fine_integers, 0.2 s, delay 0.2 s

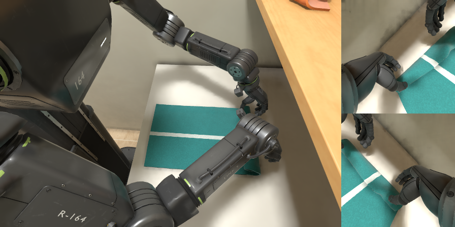R 541 -11 865, -12 7 -99, 98 18 -10, 40, tips 13 13 104, 18 66 105, 3 65 105, -10 66 102, -23 67 92. L 542 145 865, -11 -7 -99, -98 14 10, 40, tips 13 -13 104, 18 -66 105, 3 -66 105, -10 -66 102, -23 -68 92. Base. Camera 319 -258 1390, -11 57 -81, 99 12 -5
54061,-1081,86473,-19252,-23099,321,3994,1309,1301,10421,1775,6576,10548,339,6534,10520,-1028,6558,10209,-2329,6737,9173,54159,14526,86524,19754,-22755,-289,4015,1280,-1313,10430,1793,-6578,10490,349,-6597,10491,-1032,-6619,10246,-2322,-6755,9175,0,0,0

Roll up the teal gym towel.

54306,-1132,86303,-19222,-23035,490,3230,1310,1901,10421,1775,5976,10548,339,5934,10520,-1028,5958,10209,-2329,6137,9172,54482,14531,86352,19669,-22640,-427,3385,1280,-1813,10430,1793,-6078,10490,349,-6097,10491,-1032,-6019,10246,-2322,-6255,9175,7,0,0
